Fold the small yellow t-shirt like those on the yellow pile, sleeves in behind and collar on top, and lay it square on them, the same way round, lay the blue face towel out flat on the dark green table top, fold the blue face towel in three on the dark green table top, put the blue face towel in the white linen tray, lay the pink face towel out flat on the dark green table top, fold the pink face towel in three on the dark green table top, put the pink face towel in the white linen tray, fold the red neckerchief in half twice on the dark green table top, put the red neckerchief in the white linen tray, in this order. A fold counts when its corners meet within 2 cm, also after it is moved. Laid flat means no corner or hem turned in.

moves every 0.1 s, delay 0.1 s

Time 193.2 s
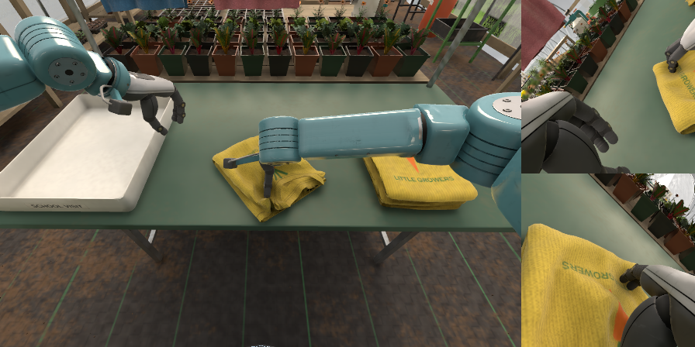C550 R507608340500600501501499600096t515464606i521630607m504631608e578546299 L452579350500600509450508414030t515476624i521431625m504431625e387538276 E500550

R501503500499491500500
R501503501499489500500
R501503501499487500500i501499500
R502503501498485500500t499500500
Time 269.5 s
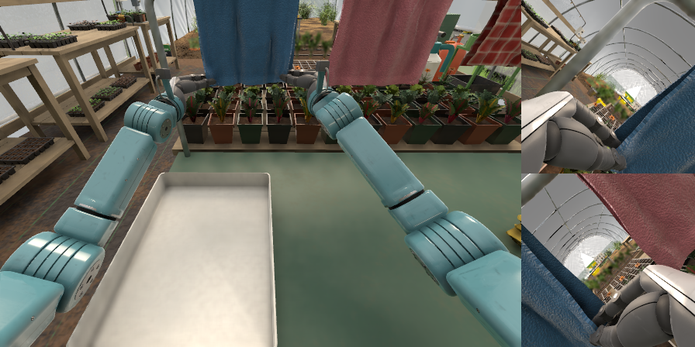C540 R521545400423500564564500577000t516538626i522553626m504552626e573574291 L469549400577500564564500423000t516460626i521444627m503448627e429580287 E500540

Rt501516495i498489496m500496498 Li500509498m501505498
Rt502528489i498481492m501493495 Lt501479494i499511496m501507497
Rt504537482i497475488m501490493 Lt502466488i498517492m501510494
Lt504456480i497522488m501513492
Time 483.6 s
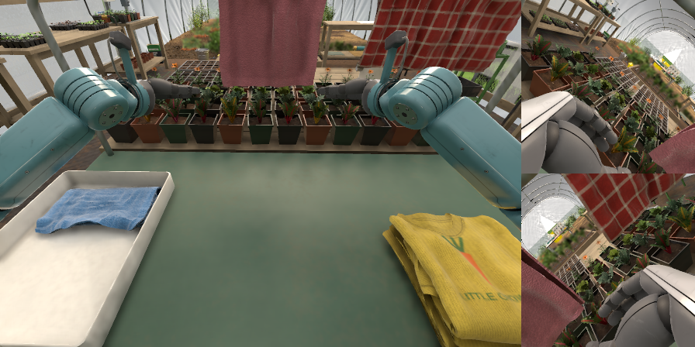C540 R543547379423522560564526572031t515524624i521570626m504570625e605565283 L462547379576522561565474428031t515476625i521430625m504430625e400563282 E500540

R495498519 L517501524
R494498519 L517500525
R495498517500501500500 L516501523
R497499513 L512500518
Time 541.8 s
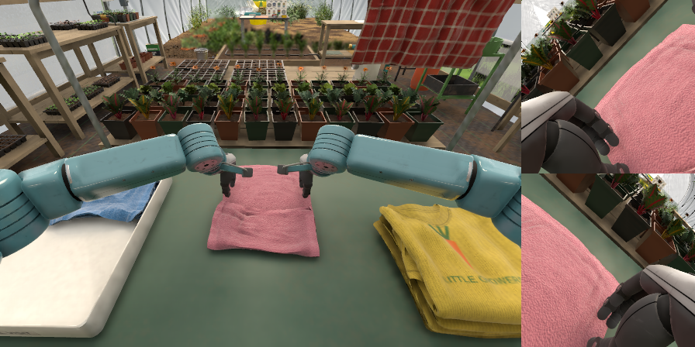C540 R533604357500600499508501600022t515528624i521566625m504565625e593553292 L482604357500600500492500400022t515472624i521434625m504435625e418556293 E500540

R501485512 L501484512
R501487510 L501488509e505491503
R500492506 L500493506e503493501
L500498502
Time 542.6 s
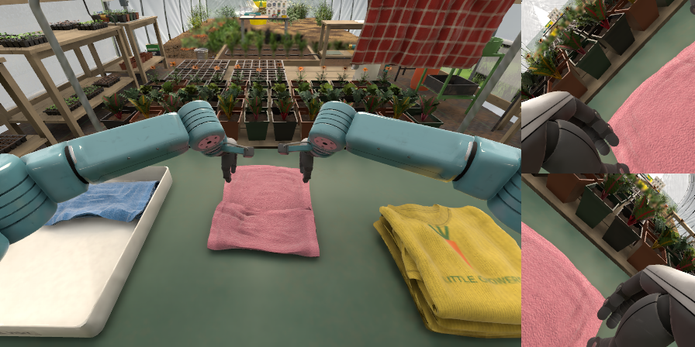C540 R533598363500600500508500600022t515528624i521566625m504565625e590548294 L483597363500600500492500400022t515472624i521434625m504435625e421551295 E500540

R502499493501500500500 Lt500504500i500496500m500496500
R503500484502499500500
R502504473
R500508465
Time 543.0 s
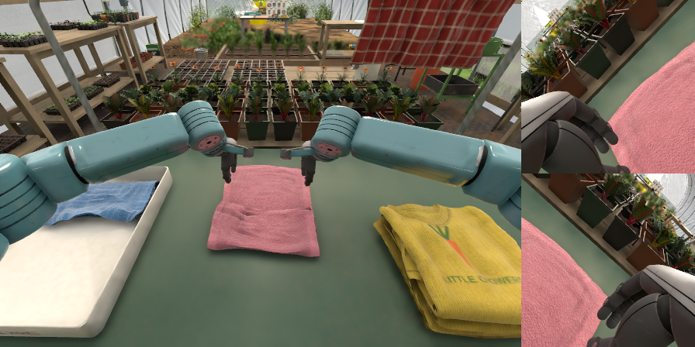C540 R534598358500600502507498600022t515528624i521566625m504565625e593548292 L482597363500600500492500400029t515475624i521431625m504431625e421551295 E500540

R499512466
R499514472
R500514482
R500513491
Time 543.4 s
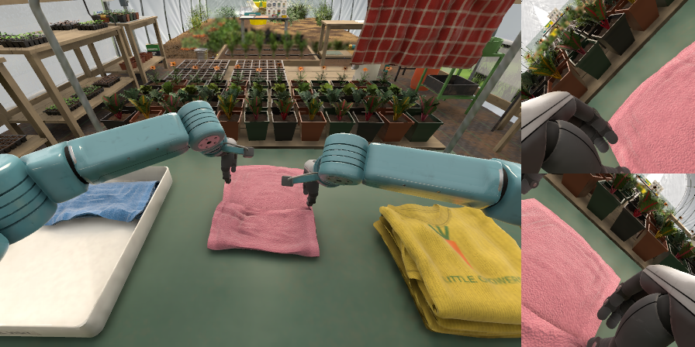C540 R534603345500600502507498600022t515528624i521566625m504565625e599552289 L482597363500600500492500400030t515476624i521431625m504431625e421551295 E500540

R500511498
R500509502e499501501
R501506505
R501503507
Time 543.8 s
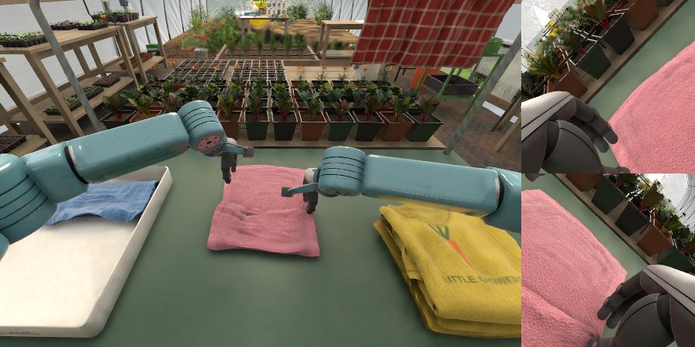C540 R534607344500600501507499600022t515528624i521566625m504565625e600554289 L483597363500600500492500400030t515476624i521431625m504431625e421551295 E500540

R501502507
R501501507
R501501507
R501500507
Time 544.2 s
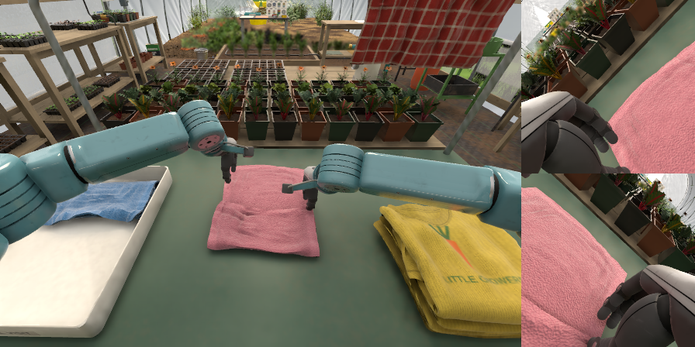C540 R534607347500600501507499600022t515528624i521566625m504565625e599554289 L482597363500600500492500400030t515476624i521431625m504431625e421551295 E500540

R501500507
R500499508
R500497511
R500493515 L500500501
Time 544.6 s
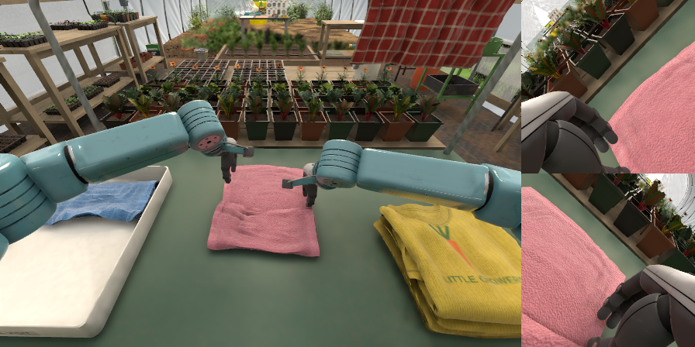C540 R535607351500600501507499600022t515528624i521566625m504565625e598554290 L482597363500600500492500400030t515476624i521431625m504431625e421551295 E500540

R500489520 L500501505
R500487526 L500503511501498500500
R500489531501501500500e483492508 L501505519501497500500
R499492533501503500500e479493509 L501506526501497500500
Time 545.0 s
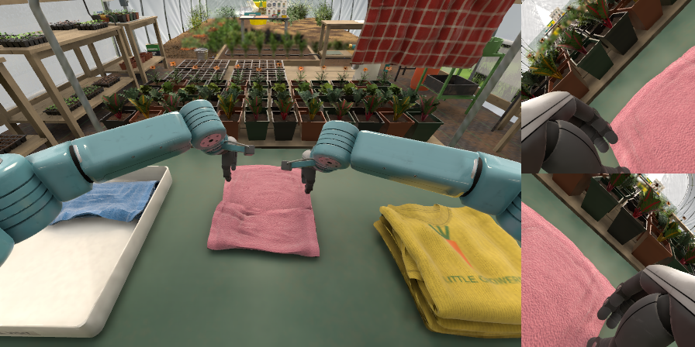C540 R535603360500600501507499600022t515528624i521566625m504565625e594552292 L483598366500600501494501400030t515476624i521431625m504431625e423552295 E500540

R499495533501503500500e477496509 L501507529501496500500
R499498533501503500500e475499508 L501508530501495499500
R499501530e475500507 L501506530502496499500
R499504526501502500500 L501505527502497500500
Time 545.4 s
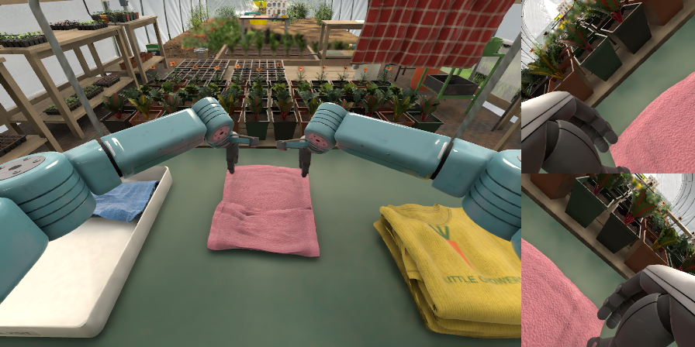C540 R534601375500600502511498599022t515528624i521566625m504565625e584550295 L483601379500600501500501400030t515476624i521431625m504431625e433552298 E500540

R499505520501502500500 L501504520501497500500
R500504514 L501503513501498500500
R500502507 L500501507
hold
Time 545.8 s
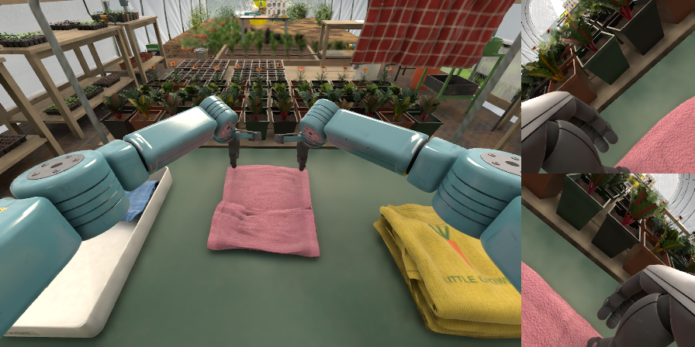C540 R534603382500600502513498599022t515528624i521566625m504565625e575551297 L483603386500600502503502400030t515476624i521431625m504431625e445552298 E500540

hold
hold
R500503500t500497500i500503500m500503500 L500504500500499500500
R500506501500501500500t500496500i500504500m500504500 L499507500500498500500
R500508501 L500508500500498500500
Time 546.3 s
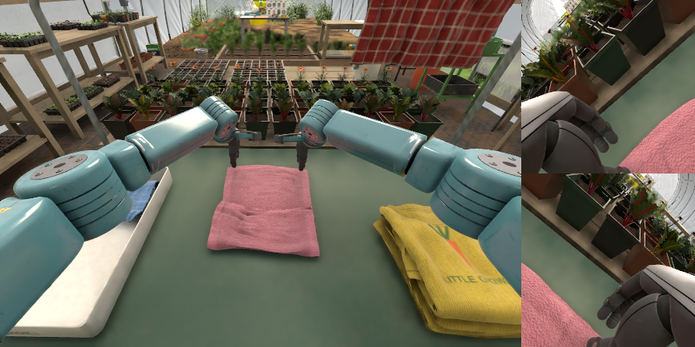C540 R534603383500600503513497599023t515528624i521566625m504566625e574551298 L483603387500600503504503400030t515476624i521431625m504431625e446552298 E500540

R500507500 L499507501
R500507500 L500508501500498501500
R500507500 L500507500
L500505500500499500500
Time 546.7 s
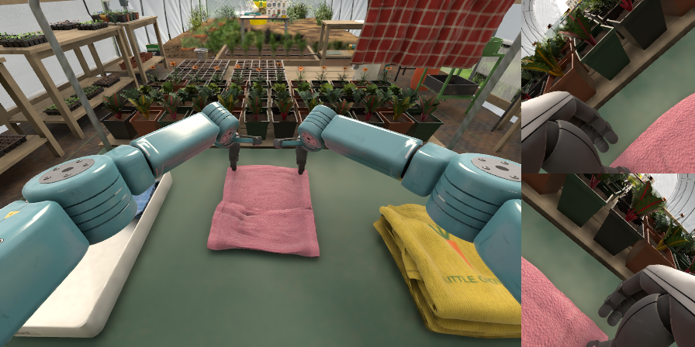C540 R534607383500600503514497599030t515524624i521569625m504569625e573553297 L483607387500600503507503400030t515476624i521431625m504431625e448554298 E500540

R500501500
L500500500
hold
hold
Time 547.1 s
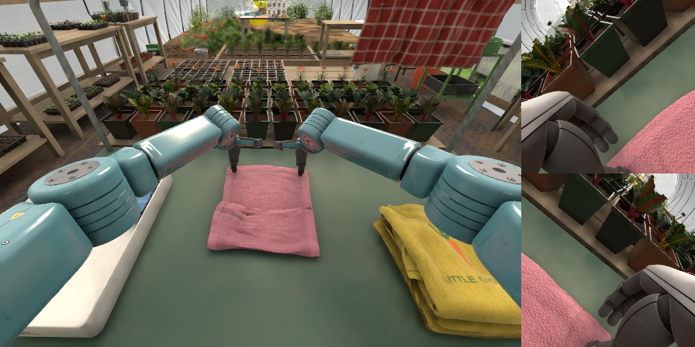C540 R534608383500600503514497599030t515524624i521569625m504569625e573553297 L483608387500600503508503400030t515476624i521431625m504431625e448554298 E500540

hold
R500501500 L500501500
R500503500 L500503500
R500504500 L500505500
R500504500 L500505500
R500503500 L500504500
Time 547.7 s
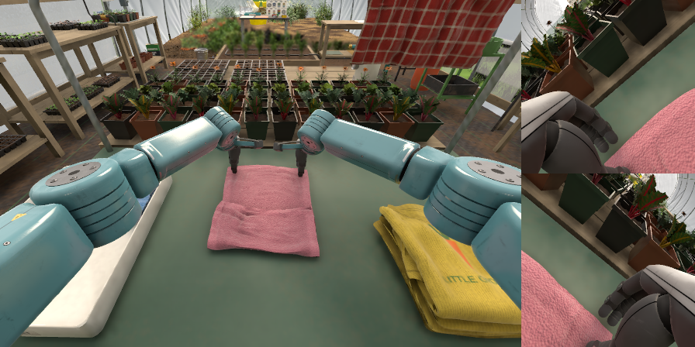C540 R534609383500600503514497599030t515524624i521569625m504569625e573554297 L483609387500600503508503400030t515476624i521431625m504431625e449555298 E500540

R499502500 L500504500
L500504500
R500502501
R500503501
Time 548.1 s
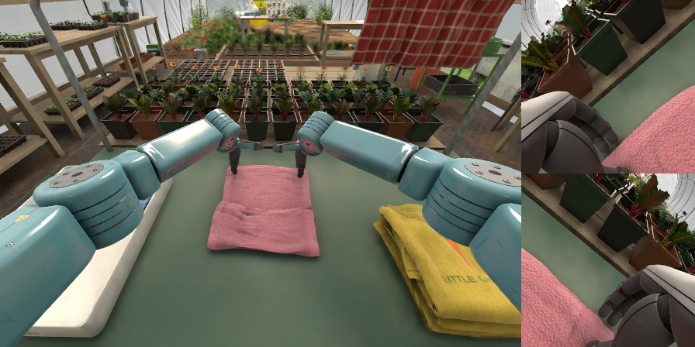C540 R534609383500600503514497599030t515524624i521569625m504569625e573555297 L483610387500600503508503400030t515476624i521431625m504431625e449555298 E500540

hold
R500502500 L500504501
R500503500t501501500
hold
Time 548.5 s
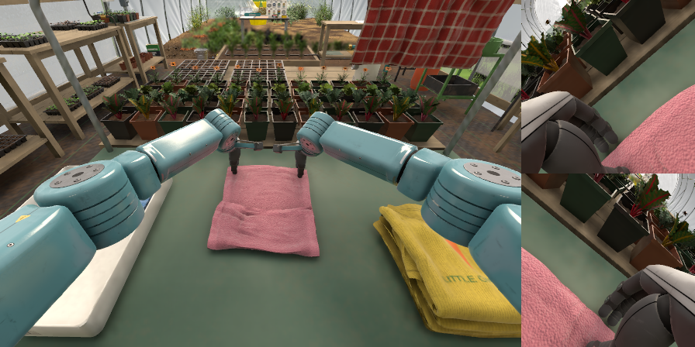C540 R534610383500600503514497599030t515524624i521569625m504569625e573555298 L483610387500600503508503400030t515476624i521431625m504431625e450555298 E500540

R500503501
L500503500
hold
hold
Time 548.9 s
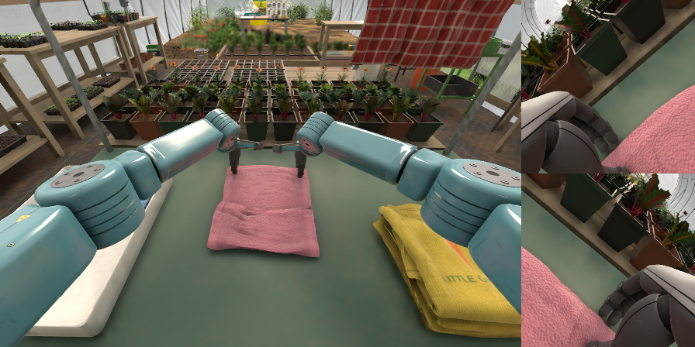C540 R534610383500600503514498599030t515524624i521569625m504569625e572555298 L483610387500600502508503400030t515475624i521431625m504431625e450555298 E500540

R501503500t501503500i500498500m500497500 Lt501497500i500502500m500503500
R500504499t501505500i500496500m500495500 L500504500t501495500i500505500m500505500
R500504498i500496500m500495500 L500504498m500505500
R500503498t501505500i500496500m500495500 L499504498t500495500i500505500m500505500
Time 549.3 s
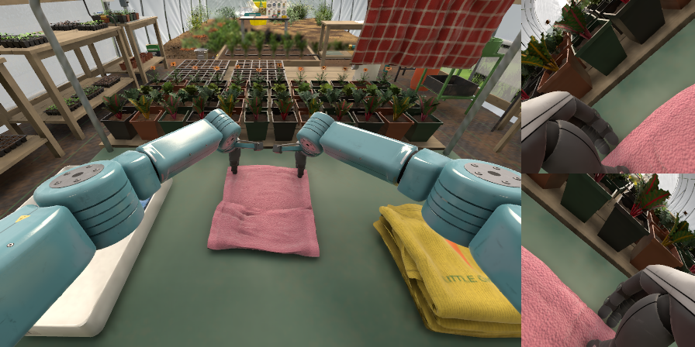C540 R534610383500600503514497599025t514526624i521567625m504566625e573555298 L483610387500600503507503400025t515474624i521434625m504434625e449556298 E500540

R500504498t501504500i500496500m500495500 L499504498t501496500i500505500m500505500
R500504498t500504500i500496500m500495500 L500504498t500496500i500505500m500505500
R500504498t500504500i500495500m500495500 L500504498t500496500i500505500m500505500
R500504498t501504500i500495500m500495500 L500504498t500496500i500505500m500505500
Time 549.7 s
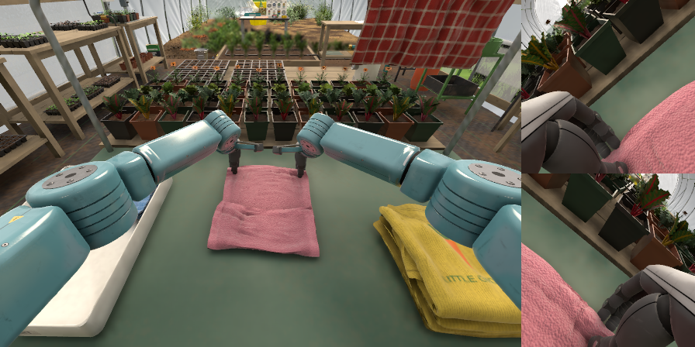C540 R534610382500600503514497599015t514530624i521562625m504560625e574555297 L483610386500600503508503400014t515469624i521439625m504440625e447556298 E500540

R501504498t501504500i500495500m500495500 L499504498t501496500i500506500m500505500
R501504498t501504500i500495500m500494500 L499504498t501496500i500506500m500505500
R500504498t500504500i500495500m500494499 L500504498t500496500i500507499m500505500
Rt500504500i500495500m500494499 L500505498t500495500i500509499m500506500
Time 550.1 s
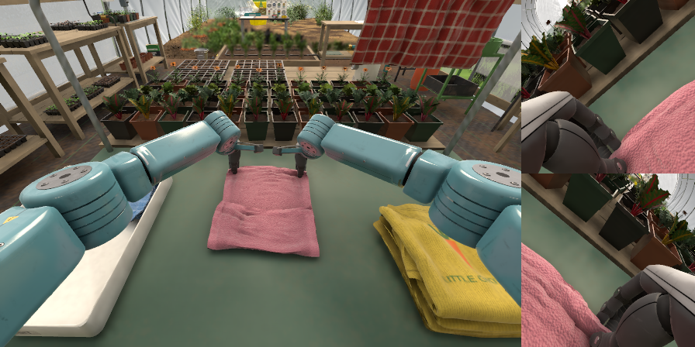C540 R534610380500600503514497599006t515535624i521556626m504555626e575555297 L483610385500600503508503400007t515466624i521443627m504445626e445556298 E500540

Rt500504500i500494500m500493499 Lt500499500i500504499m500506499
Rt500505500i500494499 Lt500498500i499505499m500503499
R501505500t501500500i500493498m500498499 L499505500t502485495i498513495m501506496
Rt501513496i499490497m501493497 Lt503473489i498521491m501510494
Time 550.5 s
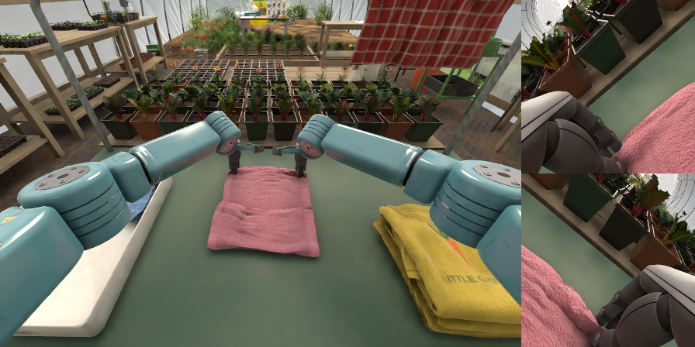C540 R533610380500600503514497599001t515536625i521552626m504552627e576555297 L483610384500600503508503400004t515466625i521445627m504448626e444556298 E500540

R501505500t503525490i498483492m501489494 Lt504466484i498525488m501513493
Rt504534483i497477488m501486492 L499505500
hold
R501504500t504534484 Lm501513493
Rt504533484
hold
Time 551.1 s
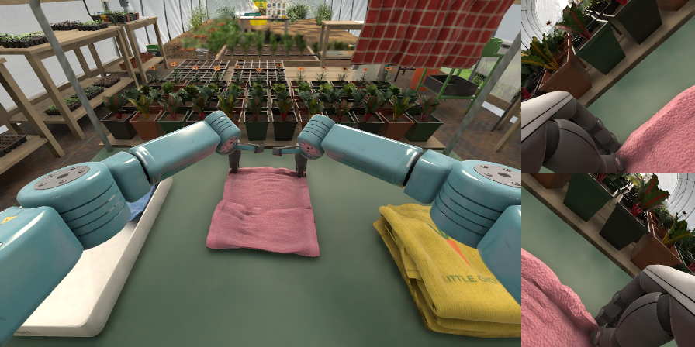C540 R534610380500600503514497599000t515537624i521551626m504550626e576555297 L483610384500600503508503400000t515463624i521448626m505448626e444556298 E500540

hold
R500498499501500500500 L499499499501501500500
R500492496502499500500 L499493496502502500500
R500484492503499500500 L499485492502504500500
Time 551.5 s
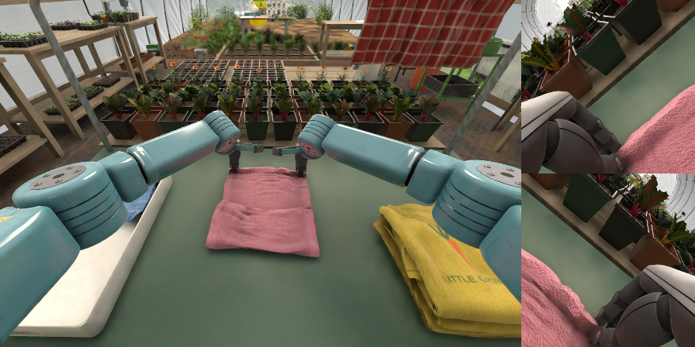C540 R533609379500600504514496599000t516537624i521551626m504550626e576555297 L483609384500600504507504400000t516463624i521448626m506448626e443556298 E500540

R499478488503499500500 L499479488503504500500
R499478485504498500500 L499478485504504500500
R499481483504498500500 L499481482504503501500
R499483480505498500500 L499483480504503501500
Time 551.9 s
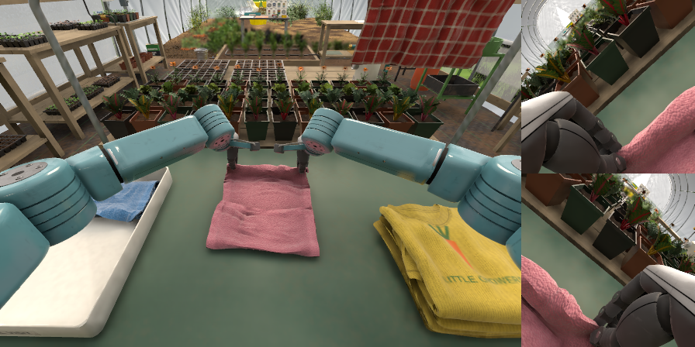C540 R533601374500600510511491599000t516537624i521551626m504550626e584552295 L483601378500600509501509400000t516463624i521448626m506448626e433554297 E500540

R498484478505498500500 L498485479505503500500
R498487477504498499500e517493495 L498487478505503500500e476496494
R498490476504499499500e515493495 L498490476504503500500e478496494
R498492475504499500500 L498492475504502501500e481498494
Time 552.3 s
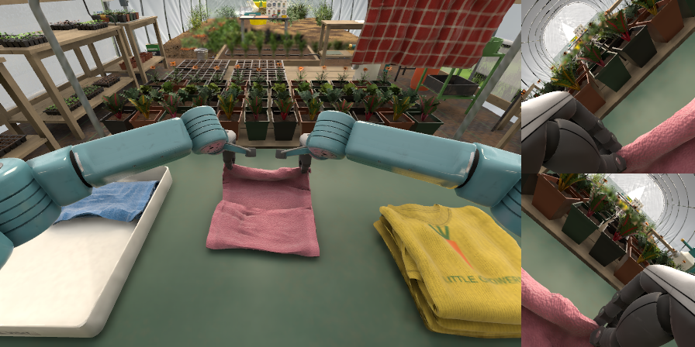C540 R532594365500599517508483598000t516537624i521551626m504550626e592550293 L482594369500599517496517402000t516463624i521448626m506448626e422553295 E500540

R498493474504499500500 L498494475504502501500e482500493
R499496474504500500500 L498496474504502500500e483501493
R498498474504500500500 L498498474504502500500
R498501474504500500500 L498501475504501500500
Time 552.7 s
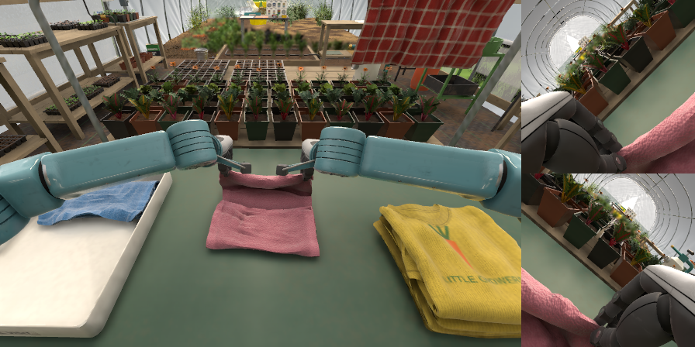C540 R532591354500597524508476597000t516537624i521551626m504550626e598549290 L481592358500597523493523403000t516463624i521448626m506448626e414553292 E500540

R498504474504500500500 L498503475504500500500
R498506473504500500500 L498505474504500500500
R498507474504500500500 L498507475504500501500
R498509475504500499500 L498510476504500501500e494506495
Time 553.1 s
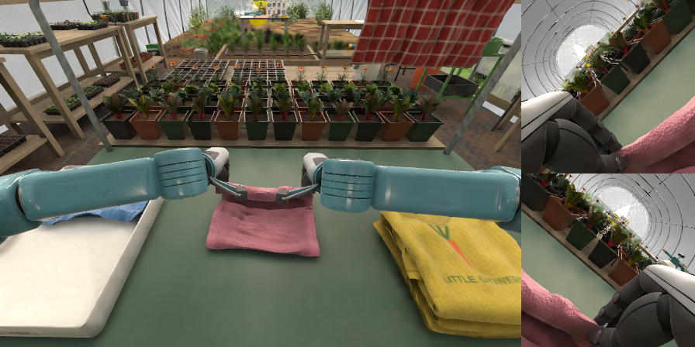C540 R531593343499595530508470595000t516538624i521551626m504550626e601552288 L480593348500595530493530405000t516463624i521448626m506448627e408555289 E500540

R498511476504500499500 L498511477505500500500e493507494
R498514477505500500500 L498514478505500500500e494511494
R498516478505500500500e499511498 L499516479504500500500e496513494
R498517481503500500500e497511499 L499517482503500500500e498513495
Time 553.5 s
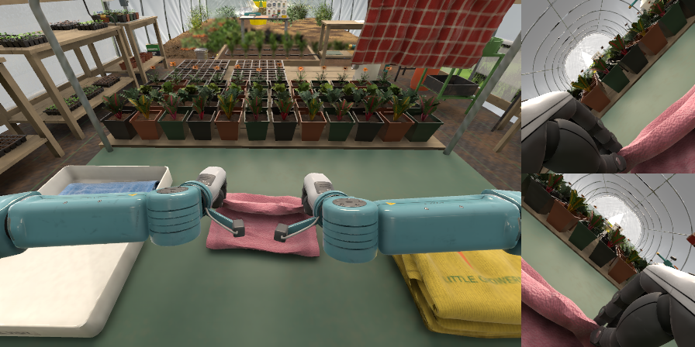C540 R530598333500593537508463593000t516538624i521551626m504550626e602556287 L479598338500593537493537407000t516462624i521448626m506448627e405559286 E500540

R498516484502500500500e497511499 L499516485503500500500e498512495
R499514489502500500500 L500514489e499510497
R499510493 L500510493501500500500e500506498
R500506497
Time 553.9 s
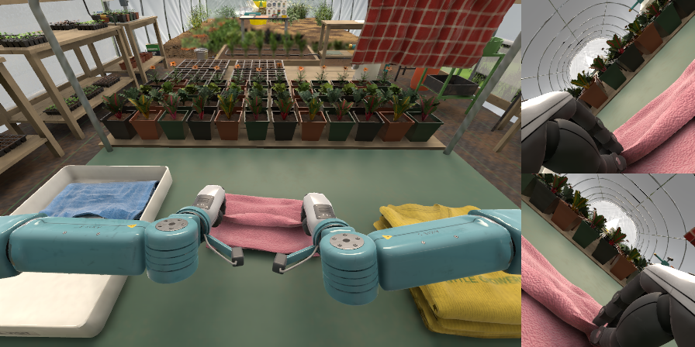C540 R529604327500591540508460591000t516538624i521551626m504550626e601561286 L479604332500592540493540409000t516462624i521448626m506448627e404564284 E500540

R500502499
L500501500
hold
R500500500
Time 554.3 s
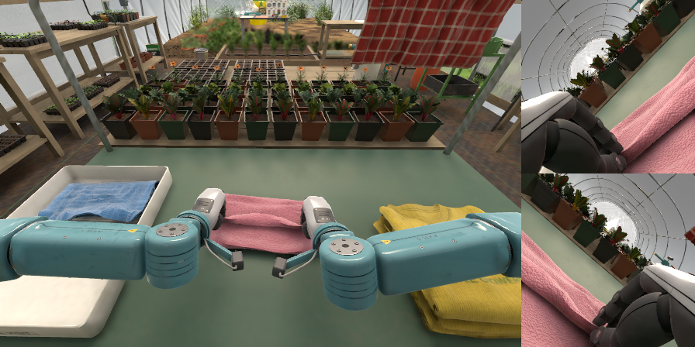C540 R529605326500592540508460591000t516538624i521551626m504550626e601562286 L479605332500592540493540409000t516462624i521448626m506448627e404565284 E500540

R500500498 L500500498
R500500496 L499499495
R500500495 L499499494
R500499495 L500500494
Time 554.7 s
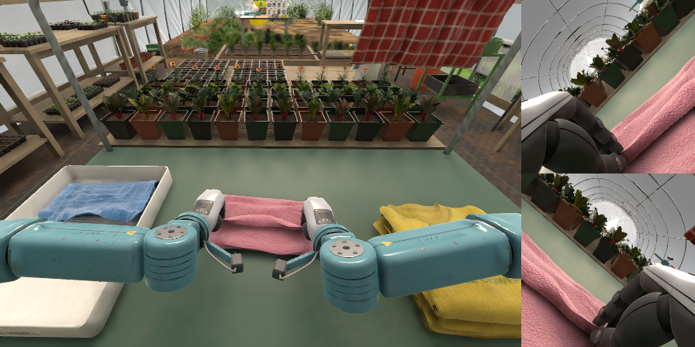C540 R529605325500592540508460591000t516538624i521551626m504550626e601562286 L479604330500592540493540409000t516462624i521448626m506448627e404565284 E500540

R500499495501500499500 L500500494
R499500495 L500500494501500501500
R499500497 L500500496
L500500498500500500500
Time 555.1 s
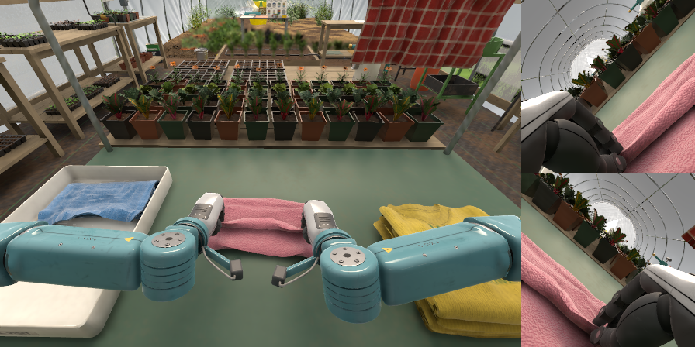C540 R529604323500591541507459591000t516538624i521551626m504550626e600562286 L479604328499591541492541409000t516462624i521448626m506448627e404565284 E500540

hold
hold
R500501499500499501500t503532485i497478489 L500501500
R500502499498499501500t502523490i498486493m501494496 L500502501499500500500t502478491i499515493m498507495
R500502499494500500500t500505497i499502498m500506498 L500501501494500500500t500495497i500497499m498496498
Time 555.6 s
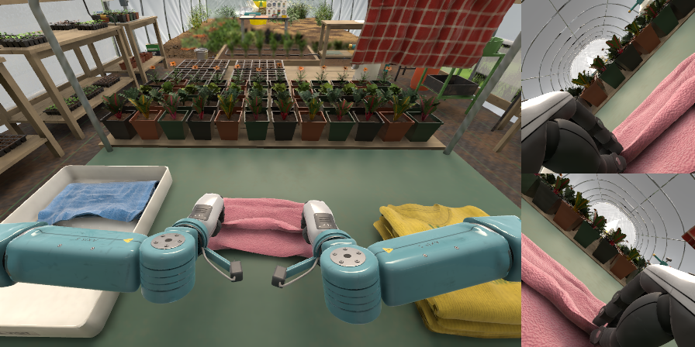C540 R529604323500591541507459591000t516538624i522551626m504550626e600563286 L479605328500591541493541409000t516462624i521448626m506448627e404566283 E500540

R500501500489500500500t500492500i500511499m500512500 L500500501489500500500t499508500i500488500m499488499
R500500501485500500500t500489501i502513500m500514500 L500499501486500500500t499511500i500485500m500488499
R501499501484500500500t500488501i501512500m500513501e502487502 L500499501484500500500t499512501i500488499m500490500
R500498500484500500500t500494500i500506500m500506500 L500498500483500500500t500505501i500496500m500496500
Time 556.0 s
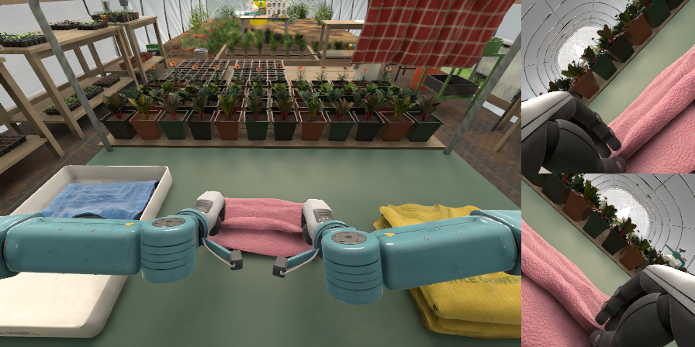C540 R529605322500596527507473596012t515533624i521561625m504560625e601561286 L479605328500596528493528404014t515467623i521438626m504438625e404564284 E500540

R500498500484500500500t500499500i500501500m500501500 L500498499484500499500
R499499498484500500500i500499500 L500499498485500499500i500502500m500501500e502489504
R499499495486500500500 L499499496486500500500
R499498493489500500500i500499500 L499498493489500500500
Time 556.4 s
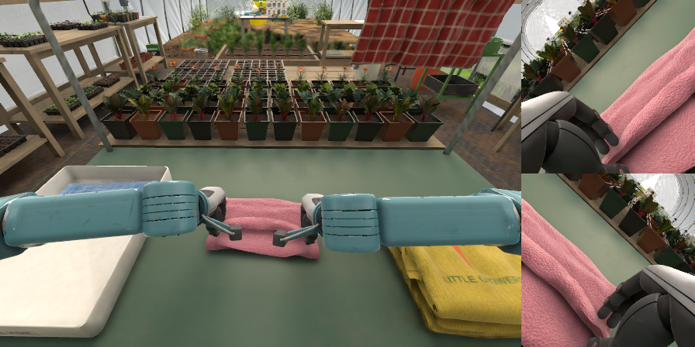C540 R529605321500600504507496600023t515528624i521566625m504566625e601557287 L479605326500600504493504400024t515472624i521434626m504434625e404559286 E500540

R500498491492500500500 L500499491492500500500
R499499490 L500499490496500500500
R499500490 L499499490
R500500490499500500500 L499500490
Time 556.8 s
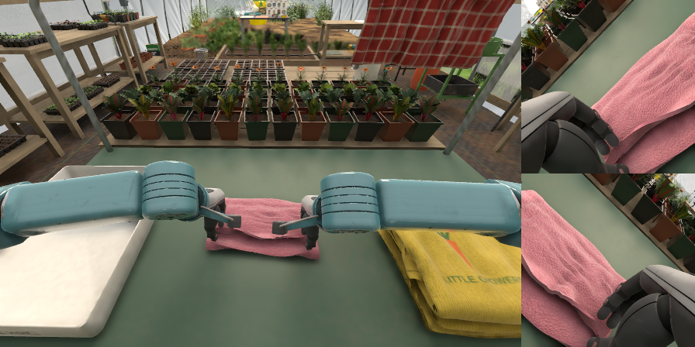C540 R529604317500600492507508599022t515528624i521565625m504565625e600556288 L479604322500600492493492401023t515472624i521435625m504435625e405558286 E500540

R500500490 L499500490
R499500490500500500500 L499500489
R499499489 L499500489
R499499489 L499500490
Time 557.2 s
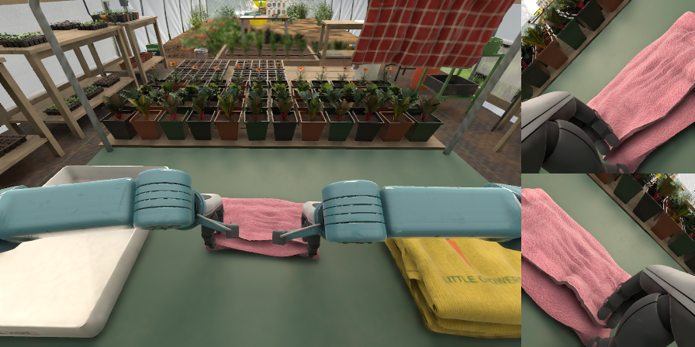C540 R529604313500600491507509599022t515528624i521565625m504565625e601557288 L478604318500600492493492401022t515472624i521435625m504435625e403558286 E500540

R499499490 L499499490
R499498490502500500500e499497501 L499498490501500500500
R499497490504500500500 L500496490504500500500
R500493490506500500500 L500493490506500500500
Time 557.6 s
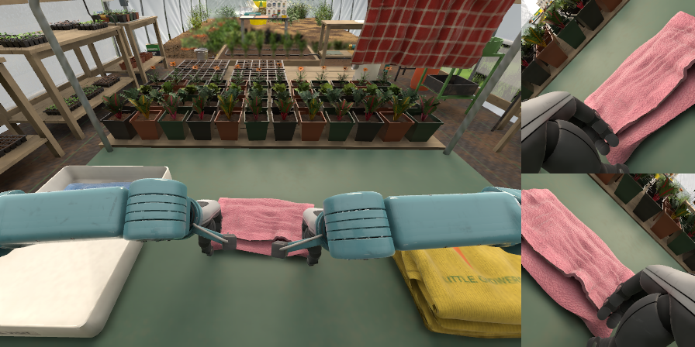C540 R528604308500600492507508599022t515528624i521565625m504565625e600557288 L478604314500600493493493401022t515472624i521435625m504435625e403559285 E500540

R500489491508500500500 L500489491508500500500
R499486494508500500500 L499486494508500500500
R499486496507500500500e496488505 L500486496507500500500
R500491498 L500491498
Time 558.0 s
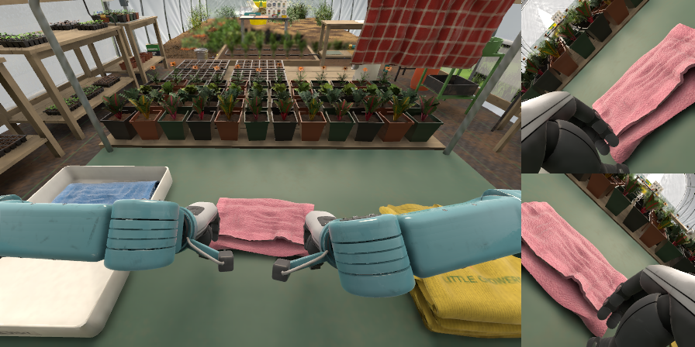C540 R528599305499600503507497600022t515528624i521565625m504565625e599555289 L478599310500600503493503400022t515472624i521435625m504435625e402558285 E500540

hold
hold
R500500500
hold
R499500503498500500500 L500500504498500501500
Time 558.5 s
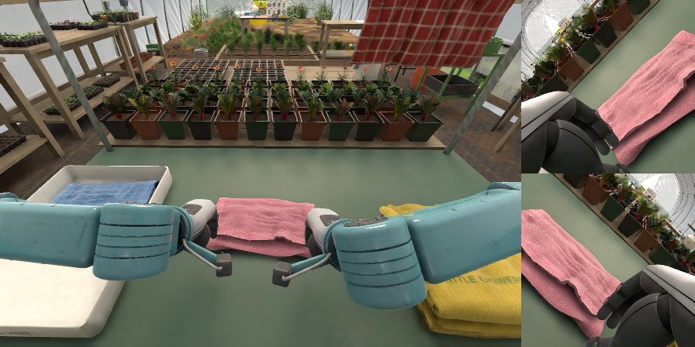C540 R528597305499600506507494600022t515528624i521565625m504565625e599552289 L478597310500600507493507400022t515472624i521435625m504435625e402557285 E500540

R498500508496500500500 L500500508496500501500e500494501
R498501512493500500500 L500501512493500500500e500493501
R498502514490500499500 L500502514490500500500
R497503516488500499500 L500503516488500500500
